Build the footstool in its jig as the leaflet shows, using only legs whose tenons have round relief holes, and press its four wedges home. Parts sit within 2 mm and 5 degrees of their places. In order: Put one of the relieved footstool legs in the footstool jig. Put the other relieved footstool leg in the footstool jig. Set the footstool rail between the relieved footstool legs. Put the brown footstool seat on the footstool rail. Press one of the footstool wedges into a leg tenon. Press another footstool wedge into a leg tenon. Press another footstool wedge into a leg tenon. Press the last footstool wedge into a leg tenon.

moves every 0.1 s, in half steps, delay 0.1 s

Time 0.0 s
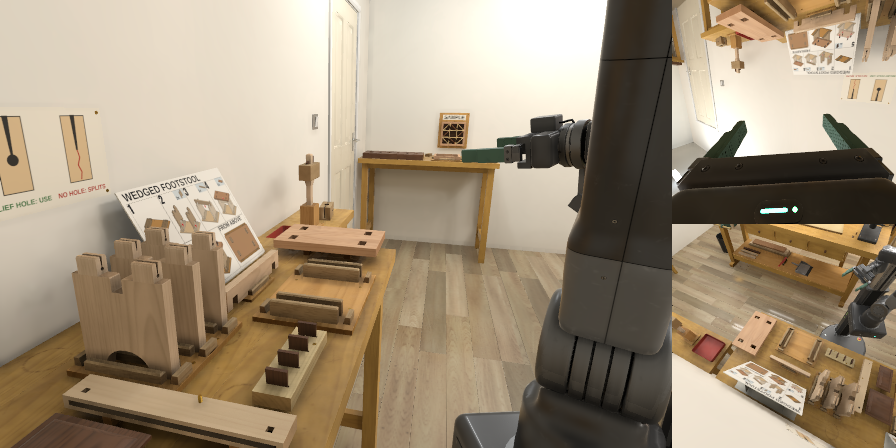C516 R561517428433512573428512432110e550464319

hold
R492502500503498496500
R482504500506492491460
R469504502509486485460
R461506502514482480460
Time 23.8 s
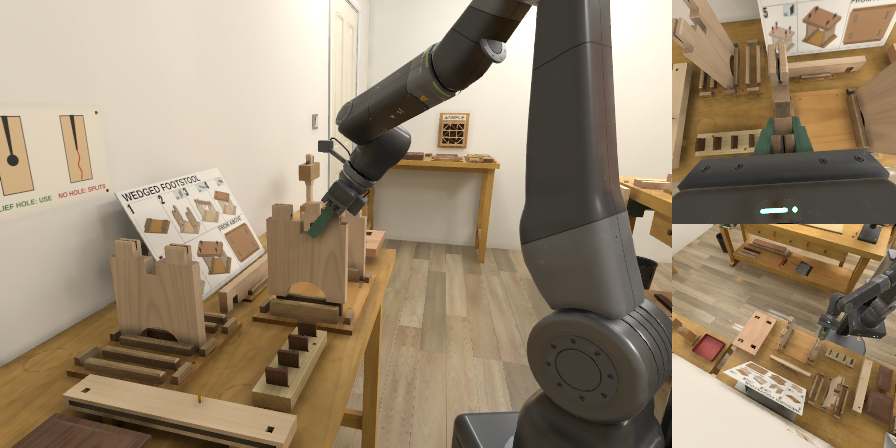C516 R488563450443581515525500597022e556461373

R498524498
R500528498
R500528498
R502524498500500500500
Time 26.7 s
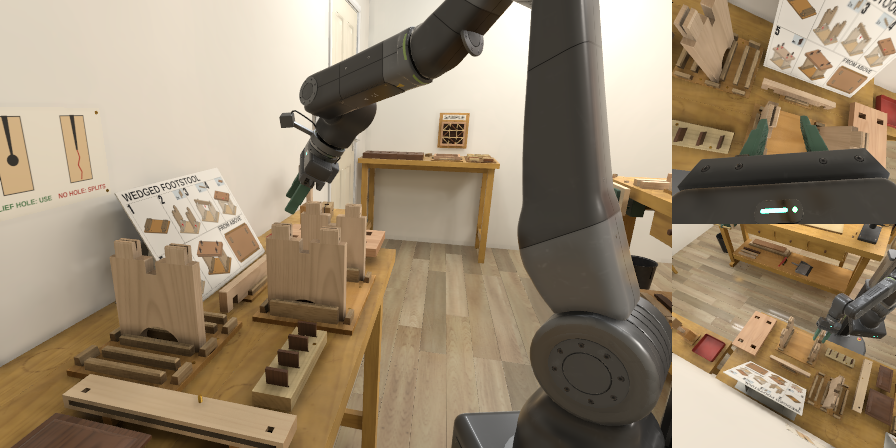C516 R473548458451582528490463592046e551461372

R466494530526482483500
R464498529524480482500
R466502528522482480500
R464508526521482478500
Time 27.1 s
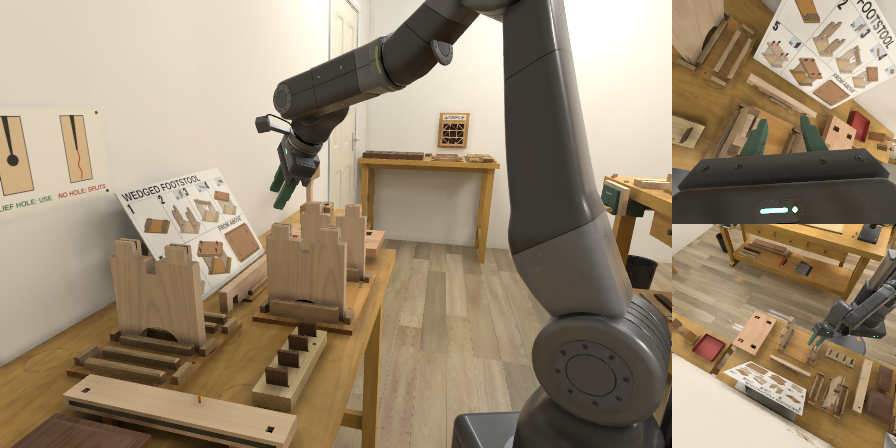C516 R466547464457583535473451583046e546463375

R465514524521482478500
R467520524521482478500
R469524522519482477500
R470528518515482474500
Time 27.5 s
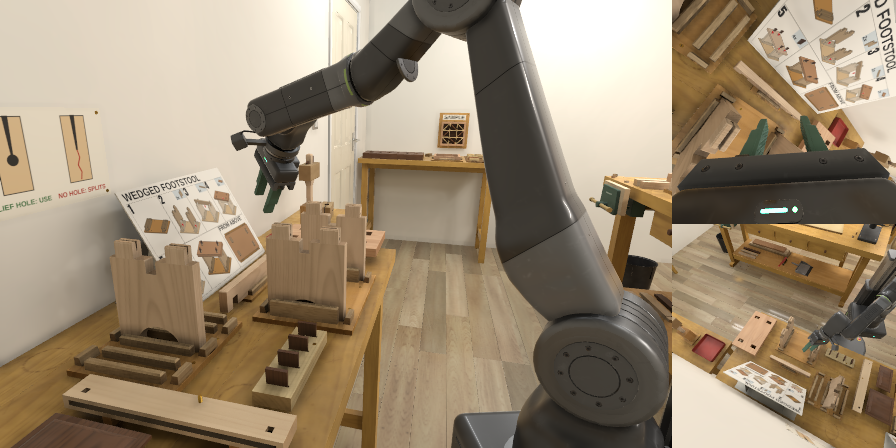C516 R458551470467584542453446570046e536468380

R470534517514482472500
R473536515514482472500
R475538513514482472500
R477542512512482472500
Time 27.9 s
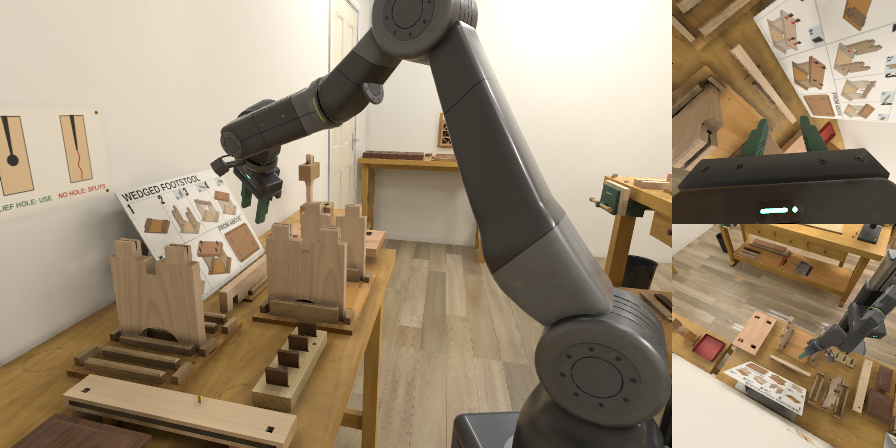C516 R452559474479585547433452557046e526474385

R480544510508484471500
R482546511508484471500
R486548509506482471500
R488550510504482470500
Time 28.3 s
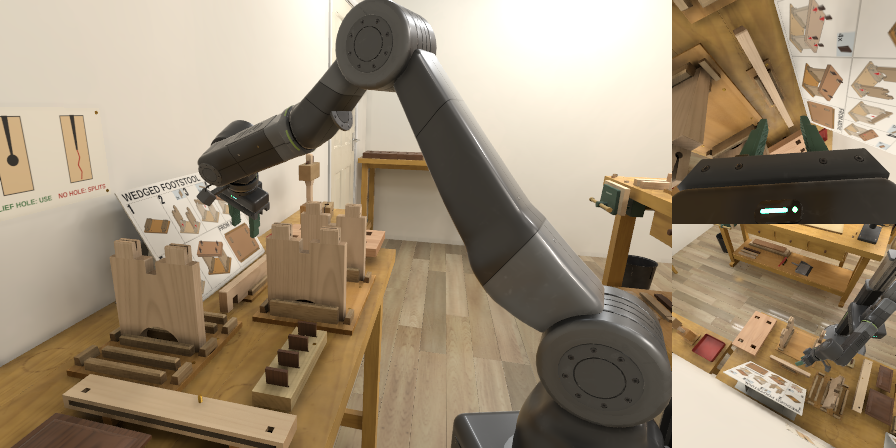C516 R447570477492586551417466544046e515482389

R492552509504484468500
R494552509502484470500
R498548510502484472500
R504540513501486476500
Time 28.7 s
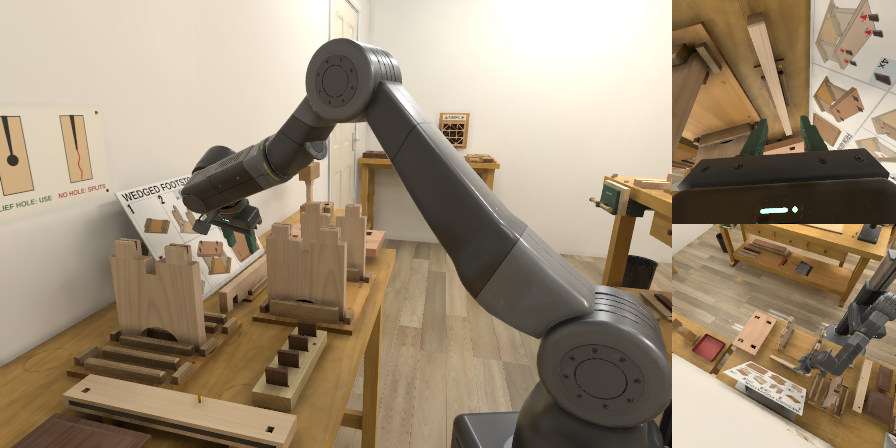C516 R445581479505585552406486532046e505493393

R504528511500490482500
R505516507500494488500
R504506501501496494500
hold
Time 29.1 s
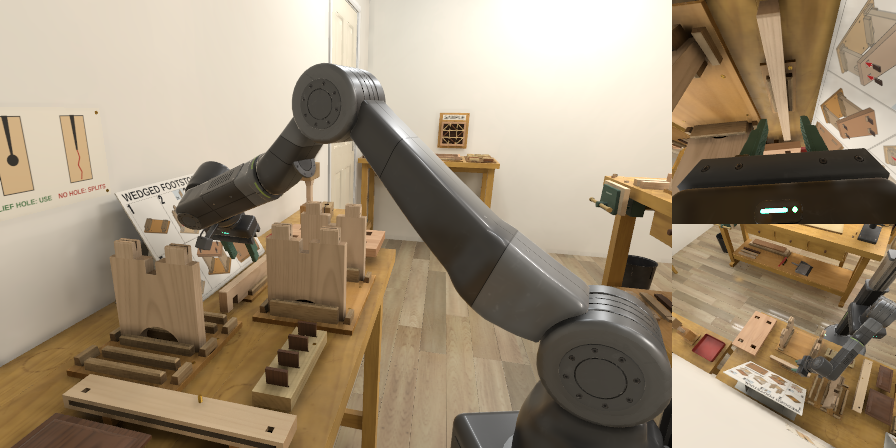C516 R445587481513584553403499525046e501499396

hold
hold
R506518511
R509540526
R511556535
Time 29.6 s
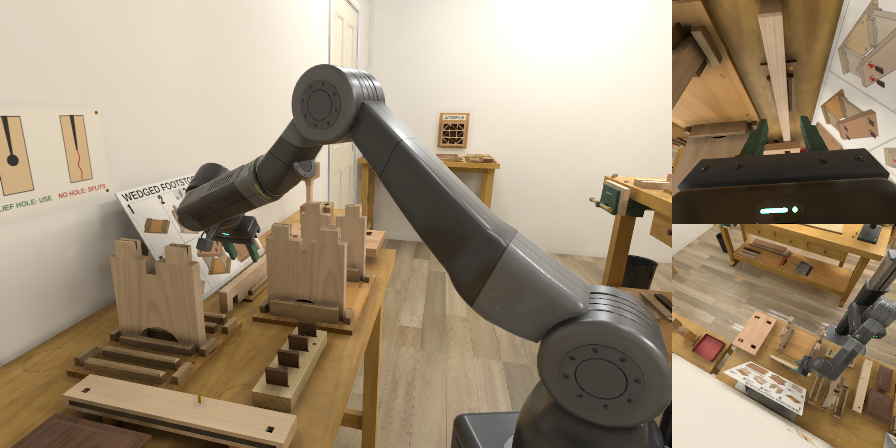C516 R446590483513584553403499525046e500502398

R511560535
R511548529500500502500
R507530518
R505512507
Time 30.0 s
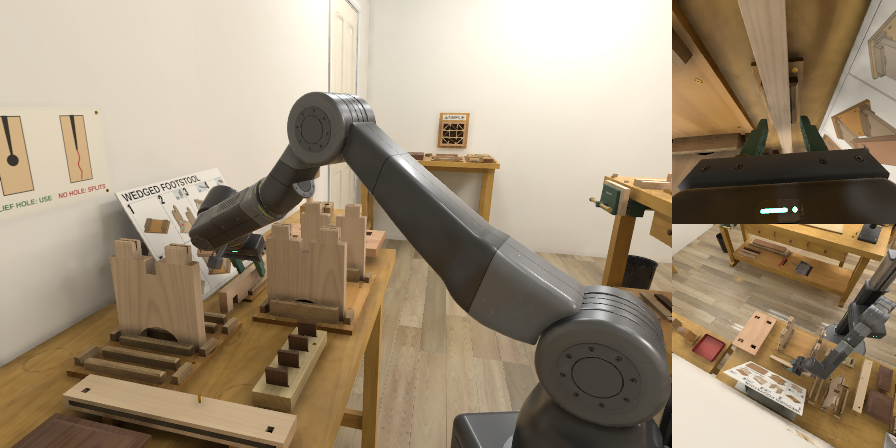C516 R448601490513584553403499525046e498508403

hold
hold
R502498498500500500460
R502498500500500500460
R502498498500500500460
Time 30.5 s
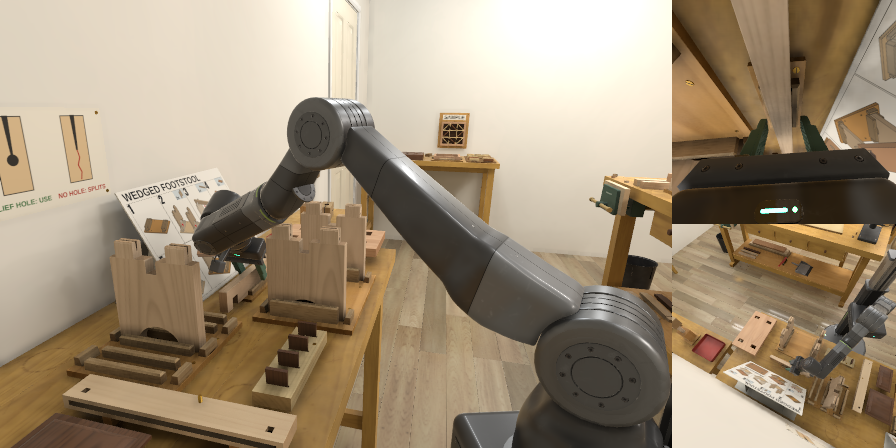C516 R448603491512584553403499525046e498510404

hold
hold
R500498498500500500471
hold
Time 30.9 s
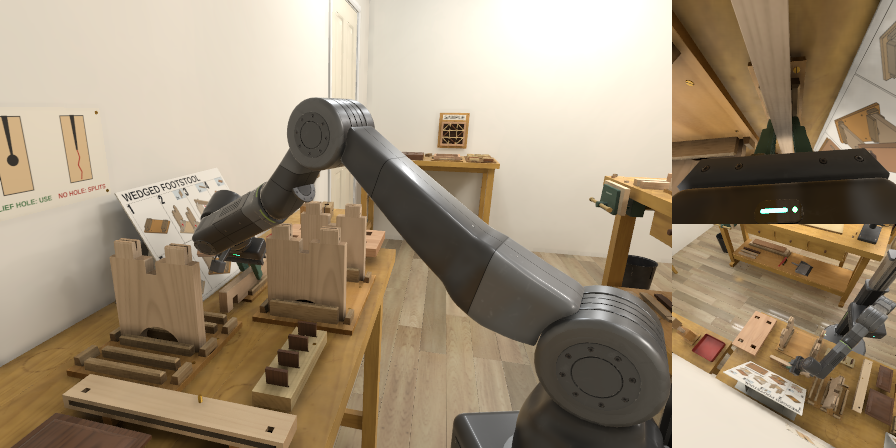C516 R448603491512584553403499525020e498509404

hold
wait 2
R502474498
R504446499
R509418498
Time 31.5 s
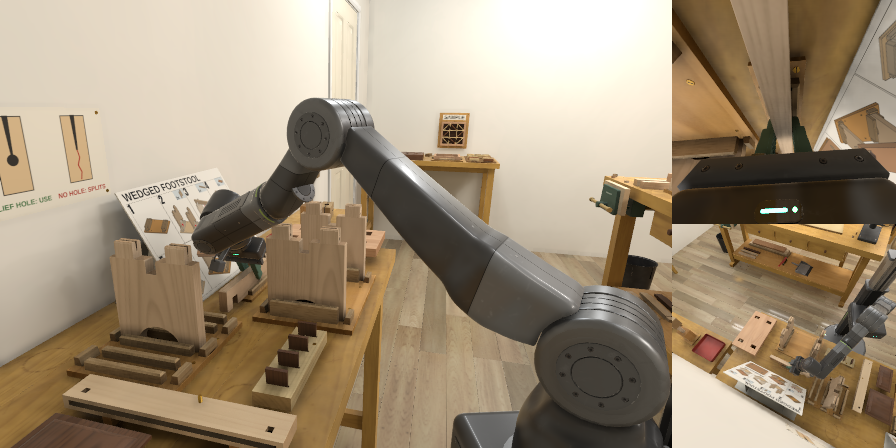C516 R448602491513584552403499525020e498509404

R515400497
R524392494
R530392492500502500500
R537394489
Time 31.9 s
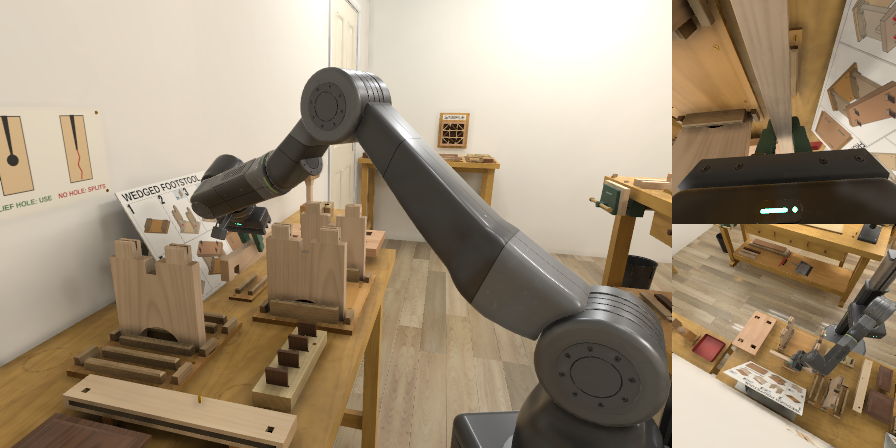C516 R451582491512584552403499525020e504498400

R541396488
R545398487
R550402485
R560414483
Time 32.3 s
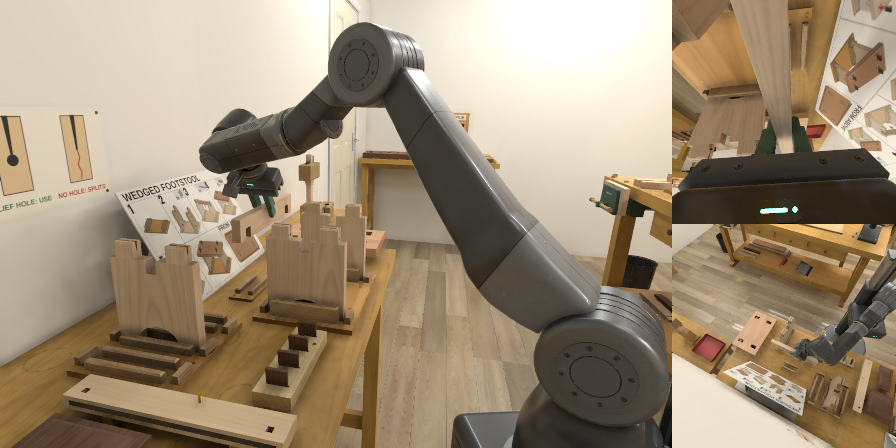C516 R459559488513584552403498526020e514486395

R573430482500502500500
R586452476500502498500
R595474472
R589496475
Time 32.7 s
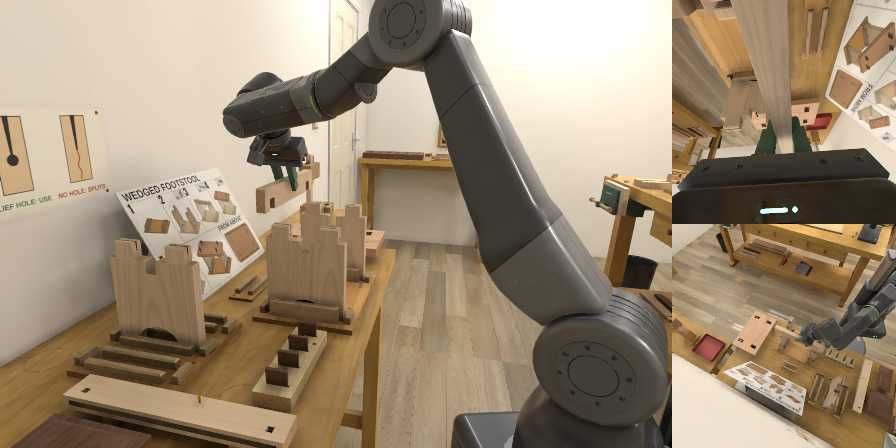C516 R475545485513584552403499526020e527475388

R571514480500500498500
R548538485
R529556489
R512556492
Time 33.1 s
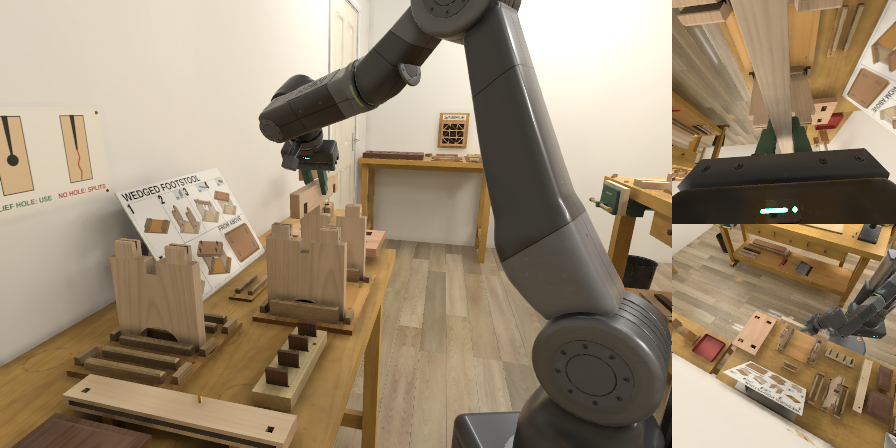C516 R490548480514584553403500526020e537469383

R503544495
R501522496500498502500
hold
hold
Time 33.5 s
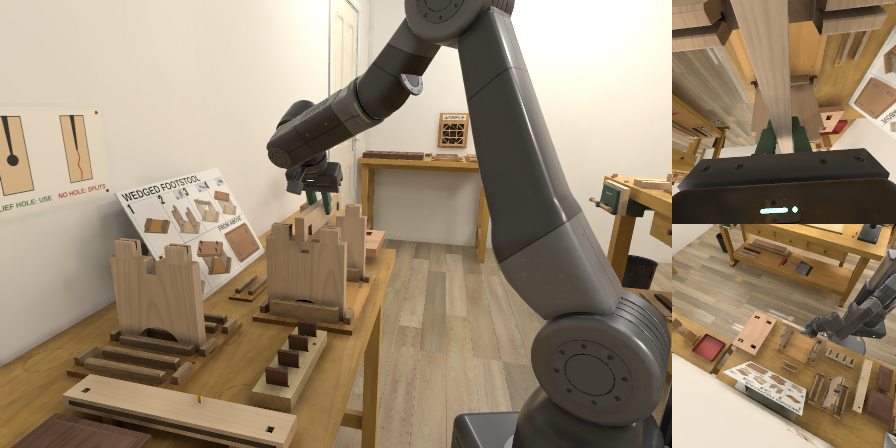C516 R491558480514584553403500526020e536470384

hold
R502508500
R502520500500500498500
R500528498
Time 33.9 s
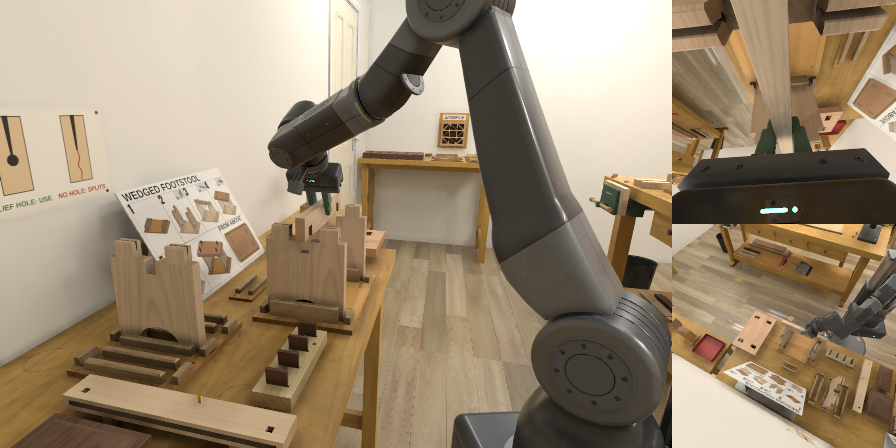C516 R492560480513584552403500525020e535470385

R501530496
R503528496
R502524498
R502524498
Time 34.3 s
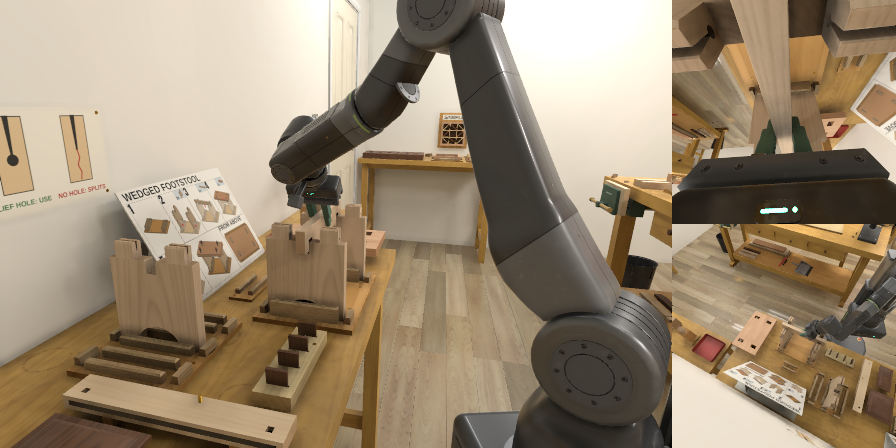C516 R492566480514584553403500525020e533471387

R502524498
R502520498
R500516498
R501508496
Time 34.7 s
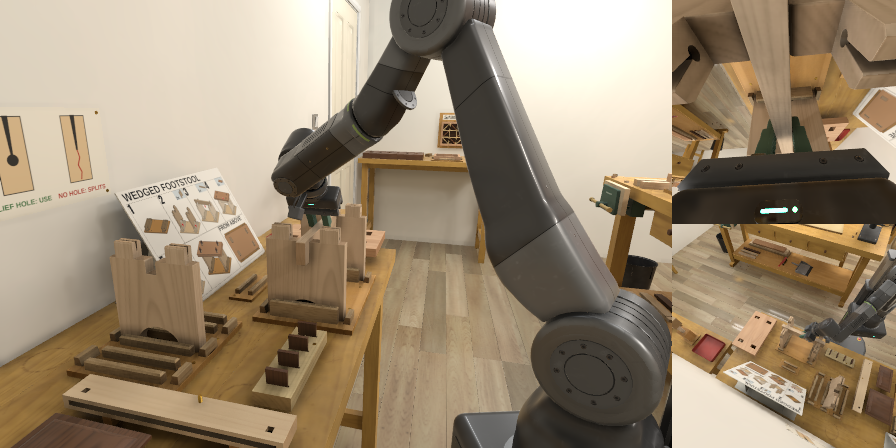C516 R492571480514584553403500525020e532473389

hold
R502498498
R502498498500500500500
hold
R502500498500500500526
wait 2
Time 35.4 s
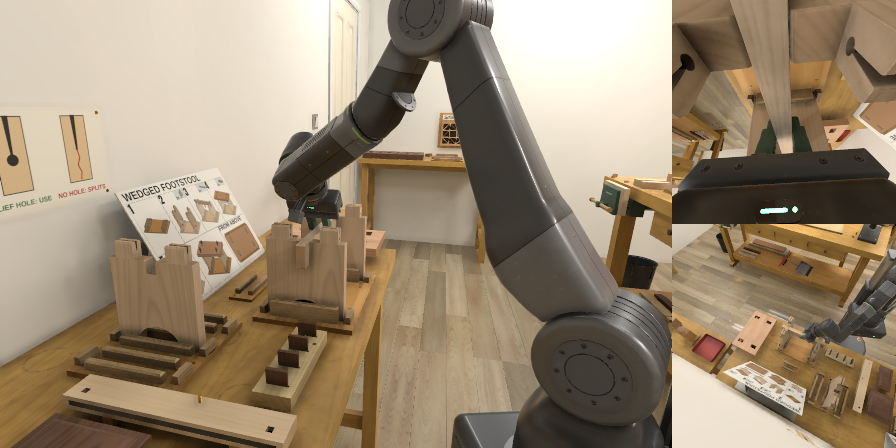C516 R492572480514584552403500525020e531473389

hold
hold
hold
R500494498
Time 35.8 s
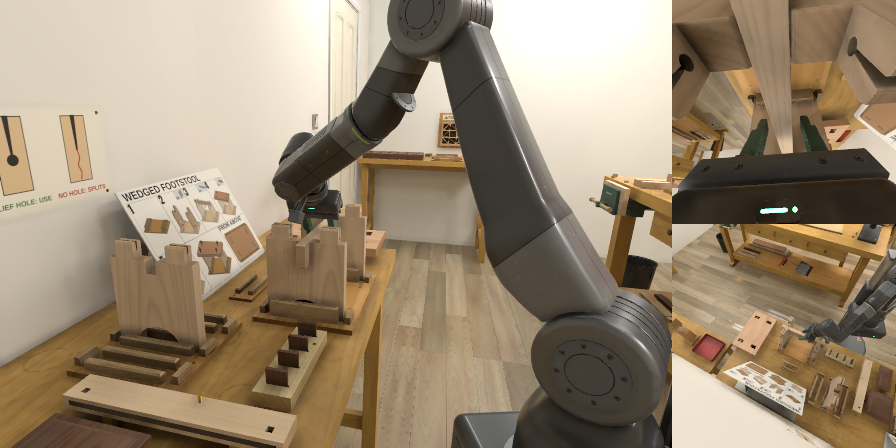C516 R492573480514584552403500525046e531473389

R500478498
R500460498
R501442496502500502500
R501428494
